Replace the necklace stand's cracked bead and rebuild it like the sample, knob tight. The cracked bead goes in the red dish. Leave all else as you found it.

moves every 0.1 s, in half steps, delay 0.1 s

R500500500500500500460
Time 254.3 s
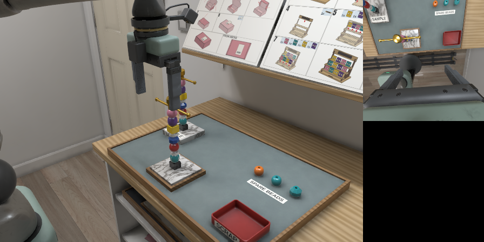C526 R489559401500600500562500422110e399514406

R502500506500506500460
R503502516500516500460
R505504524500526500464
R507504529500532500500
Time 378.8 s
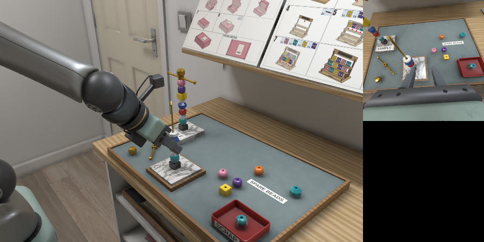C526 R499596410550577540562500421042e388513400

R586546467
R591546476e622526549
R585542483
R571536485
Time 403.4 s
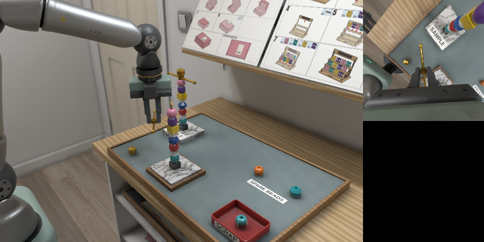C526 R481593453500600500599500511017e399515417

R515412454500464500500
R517416453500466500500
R523424451500464500500
R529436445498464501500
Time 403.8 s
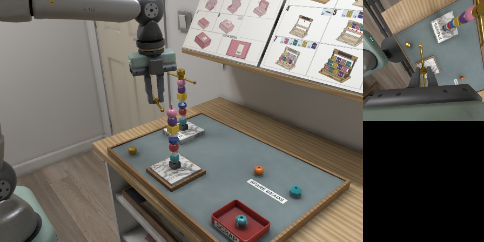C526 R484573442500600500593499537017e398515414

R538454440498466501500
R542474439500468500500
R534502454500478500500
R519522473500488500500
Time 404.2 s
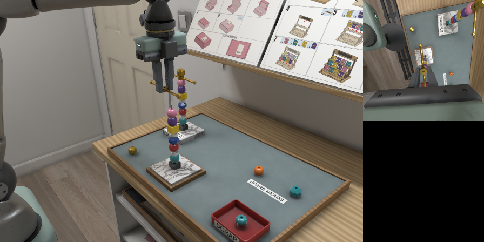C526 R493565429500600500581500559017e404516416

R507520489
hold
hold
hold
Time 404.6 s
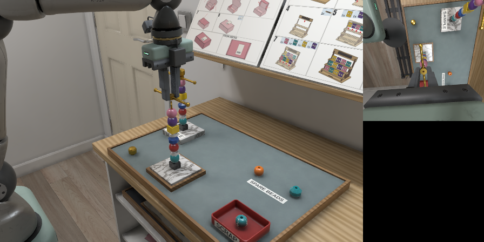C526 R494568427500600500579500562017e405516416

R501504502
R501510502
R500514500
R500514500
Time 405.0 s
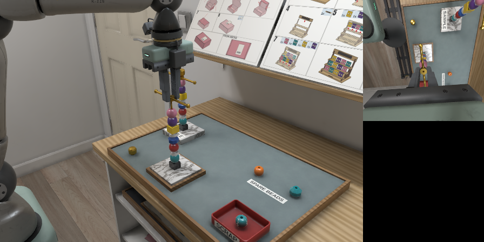C526 R494570427500600500579500562017e405516416

R500514500
R500514500
R500508500
hold
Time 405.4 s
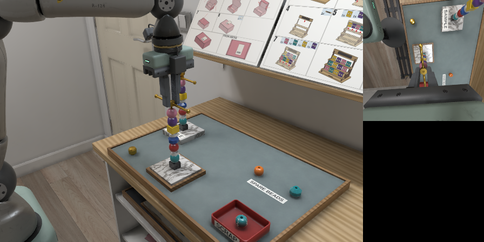C526 R494573427500600500579500562017e405516416

hold
R500508500
R500516500
hold
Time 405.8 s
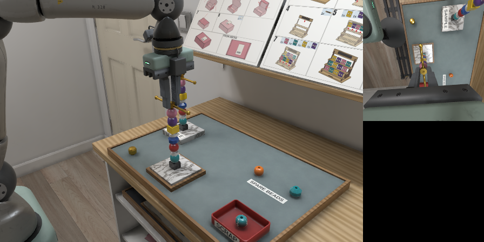C526 R494575427500600500579500562017e405516416

hold
R500500500
hold
R500500500500500500517
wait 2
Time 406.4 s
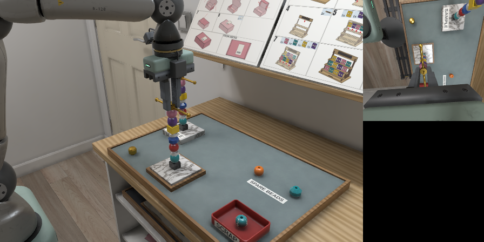C526 R494575427500600500579500562034e405516416

hold
R500496500
R498472501
R491450505500502500500
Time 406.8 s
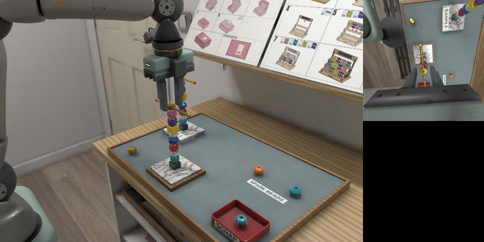C526 R494572427500600500579500562034e404516416

R470454524500512500500
R445476546500522500500
R430506557500530500500
R428534558500536500500
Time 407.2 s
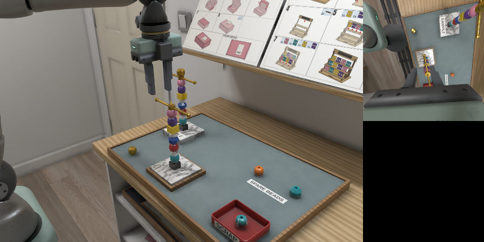C526 R486566434500600500586500552034e399515413

R435562553500538500500
R447582545500538500500
R457592536501536502500
R461598531501534502500
